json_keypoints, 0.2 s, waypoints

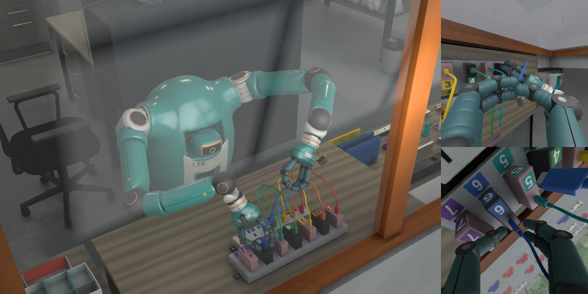R 619 -89 105, 48 27 -83, 43 75 50, 26, tips 0 -21 144, 12 22 147, -12 22 147. L 603 16 259, 24 -66 -71, -6 -74 67, 0, tips 0 7 129, 12 -3 130, -12 -2 130. Base. Camera 1536 -782 1233, -71 43 -55, 54 84 -4
{"right": {"points": [561.3, -121.9, 204.7, 609.3, -106.4, 93.4, 629.3, -71.7, 116.4], "thumb": [0.0, -20.9, 144.3], "index": [11.5, 22.4, 146.7], "middle": [-11.5, 22.3, 146.6]}, "left": {"points": [574.6, 95.9, 344.7, 602.8, 9.1, 266.1, 604.0, 23.9, 252.7], "thumb": [0.0, 6.8, 129.3], "index": [11.5, -3.3, 130.2], "middle": [-11.5, -2.4, 130.4]}, "base": [0.0, 0.0, 0.000]}

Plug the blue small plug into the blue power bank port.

{"right": {"points": [556.6, -120.8, 214.6, 603.2, -107.7, 101.7, 625.9, -68.3, 127.8], "thumb": [0.0, -26.8, 146.1], "index": [11.5, 21.8, 146.6], "middle": [-11.5, 22.4, 146.4]}, "left": {"points": [575.2, 95.6, 343.7, 603.2, 8.9, 265.1, 604.5, 23.7, 251.7], "thumb": [0.0, -4.8, 120.9], "index": [11.5, 6.3, 123.9], "middle": [-11.5, 6.2, 124.7]}, "base": [-0.2, 0.1, 0.000]}
